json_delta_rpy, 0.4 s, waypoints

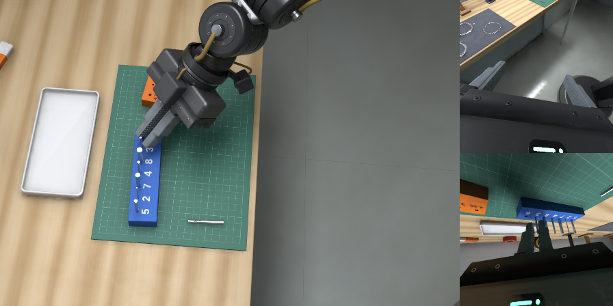R 455 -734 50, 65 -10 -75, 13 99 -1, 10. L 530 80 189, -2 -83 -56, -96 17 -20, 110. Camera 765 -274 1015, -35 -33 -88, -75 66 5

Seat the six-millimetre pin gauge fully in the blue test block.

{"right": {"position": {"x": -7.2, "y": 2.8, "z": 7.2}, "rotation": {"roll": -1.5, "pitch": 0.4, "yaw": 1.5}}, "left": {"position": {"x": 0.0, "y": 0.2, "z": 0.0}}}
